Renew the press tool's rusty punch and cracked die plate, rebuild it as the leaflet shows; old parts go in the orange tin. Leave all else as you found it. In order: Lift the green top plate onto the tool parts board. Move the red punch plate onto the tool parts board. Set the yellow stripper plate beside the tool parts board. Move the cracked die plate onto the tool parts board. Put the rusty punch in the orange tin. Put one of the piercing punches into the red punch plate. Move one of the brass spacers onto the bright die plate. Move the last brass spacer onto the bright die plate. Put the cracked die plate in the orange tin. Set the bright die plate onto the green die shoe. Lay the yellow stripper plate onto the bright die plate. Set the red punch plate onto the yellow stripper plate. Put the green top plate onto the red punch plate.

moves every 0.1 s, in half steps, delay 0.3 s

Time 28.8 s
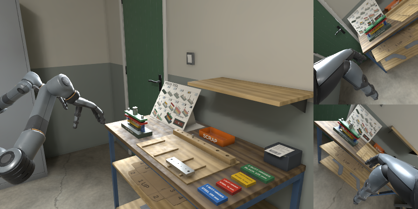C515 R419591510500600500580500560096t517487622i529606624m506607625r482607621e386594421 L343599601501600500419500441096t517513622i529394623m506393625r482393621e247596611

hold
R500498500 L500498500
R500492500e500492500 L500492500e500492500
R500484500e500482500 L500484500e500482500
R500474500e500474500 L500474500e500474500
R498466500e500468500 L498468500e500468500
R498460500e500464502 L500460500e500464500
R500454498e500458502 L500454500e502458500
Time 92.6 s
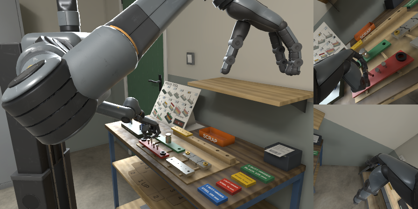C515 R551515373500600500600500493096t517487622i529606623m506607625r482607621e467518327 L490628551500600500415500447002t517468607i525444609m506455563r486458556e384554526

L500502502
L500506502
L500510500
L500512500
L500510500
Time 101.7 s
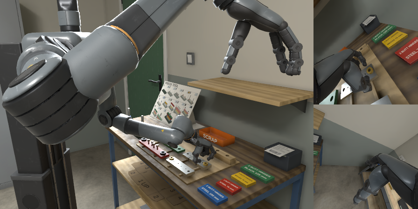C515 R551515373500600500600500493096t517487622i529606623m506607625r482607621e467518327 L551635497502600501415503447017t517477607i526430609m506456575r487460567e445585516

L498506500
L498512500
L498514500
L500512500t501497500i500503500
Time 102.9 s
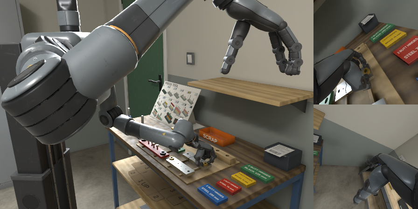C515 R551515373500600500600500493096t517487622i529606623m506607625r482607621e467518327 L551639496503600501415503447008t517472607i525438609m506456575r487460567e445585516

hold
Lt500497500i500504499m500500497r500500497
L500498500m500500497r500500497
L498490500m500500497r500500497
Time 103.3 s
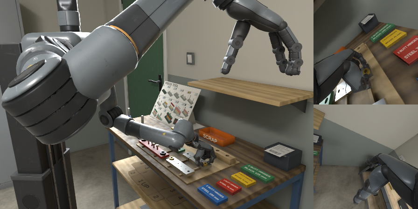C515 R551515373500600500600500493096t517487622i529606623m506607625r482607621e467518327 L551639497503600501415503447008t518472607i525439608m506456573r487460565e445585516

L493482497m500500497r500500497
L479478487m500500497r500500497
L463482474e474500501
L445490465m500500497r500499498e465498506
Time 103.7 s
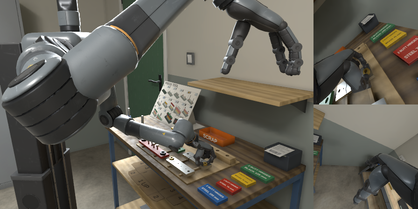C515 R551515373500600500600500493096t517487622i529606623m506607625r482607621e467518327 L551638497503600501415503447007t517471608i525439609m506456569r487460561e444585516

L433496457e462496513
L436502459e463496509
L445508465e467496500
L463518476e477498496
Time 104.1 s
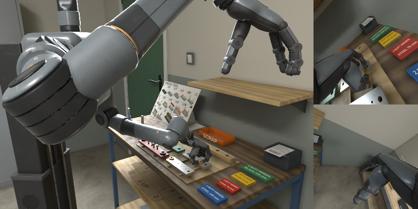C515 R551515373500600500600500493096t517487622i529606623m506607625r482607621e467518327 L542634491503600501415503447007t517471608i525439609m506456566r487459558e437584517

L481526487e489500498
L493518495
hold
hold
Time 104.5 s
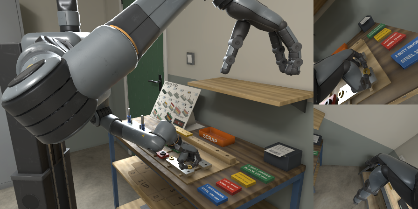C515 R551515373500600500600500493096t517487622i529606623m506607625r482607621e467518327 L532637484503600501415503447007t517471608i525439609m506456565r487459558e432584517

hold
hold
L502500502i500503499r500499500
Lt500499500i500501500r500499500
L502498500t500501500i500499500r500501500
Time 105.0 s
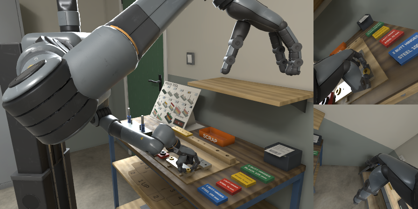C515 R551515373500600500600500493096t517487622i529606623m506607625r482607621e467518327 L531638484503600501415503447007t517471608i525439609m506456565r487459558e432584517

Lt500502500r500501500
L500496500t500502500i500498500
L500486500t500503500i500497500
L500474500t500504500i500493500m500500502r500500501
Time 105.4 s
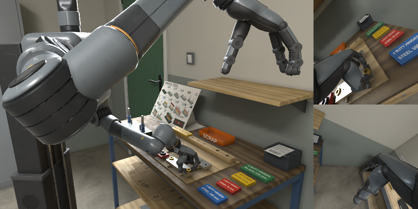C515 R551515373500600500600500493096t517487622i529606623m506607625r482607621e467518327 L531638484503600501415503447009t517472608i525438609m506456565r487459558e432584517

L500464500t500502500m500500505r500501505
L498462500m500500506r500501506
L500476500m500500506r500501506
L500492500m500500505r500500504
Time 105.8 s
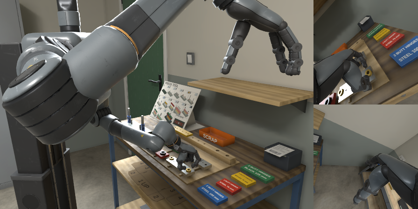C515 R551515373500600500600500493096t517487622i529606623m506607625r482607621e467518327 L531633484503600501415503447015t517476608i526432609m506456567r487459559e432584517

Lr500500503
Lm500500502
hold
Lt500502504i500497505m500500505r500500501
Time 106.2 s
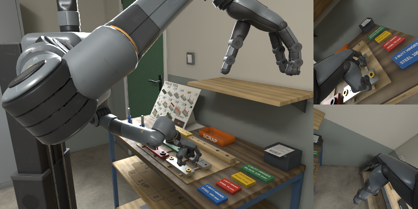C515 R551515373500600500600500493096t517487622i529606623m506607625r482607621e467518327 L531630484503600501415503447016t517476608i526431609m506456574r487460566e431584517

Lt500512512i501485514m500498521r500501513
Lt500526515i502472514m500477541r500492537
Lt500532510i502471508m500445544r497456553
Li502478501m500445529r495439542
Lm500458509r496447518
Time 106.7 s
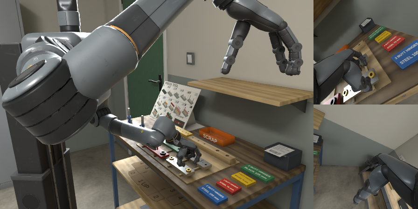C515 R551515373500600500600500493096t517487622i529606623m506607625r482607621e467518327 L531630484503600501415503447036t517487619i527416623m506454596r487462581e431584517

Lt500506499m500480500r497468500
Lr499486498
hold
L501496506t500490502i499509502m500506500r500505499
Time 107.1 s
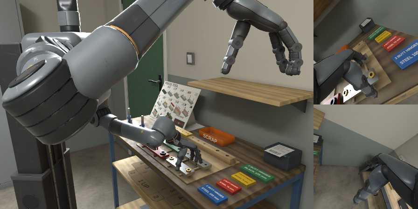C515 R551515373500600500600500493096t517487622i529606623m506607625r482607621e467518327 L531630484503600501415503447096t517511622i529394623m506396625r483401622e431584517

L507490515t500489502i499514502m500512500r501511500
L516490532t500489501i499515501m500512500r501511500
L528500556500500502500t500489500i499511500m500512500r501511500
L538512574498500502500t500490500i499508500m500512500r501511500e520494533
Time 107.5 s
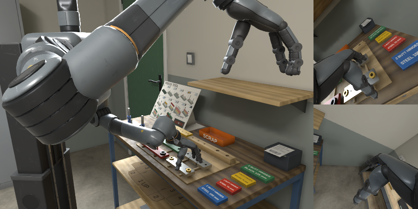C515 R551515373500600500600500493096t517487622i529606623m506607625r482607621e467518327 L532629485503600501415503447089t517505624i528402625m506399625r483400621e431584517

L541516582497500505500t500495500i500503500m500505500r500504500e523492537
L539514578t500495500i500503500m500505500r500504500e522494531
L529512562t500496500i500500499m500499500e516494523
L519508539t500500499m500501500r500501500
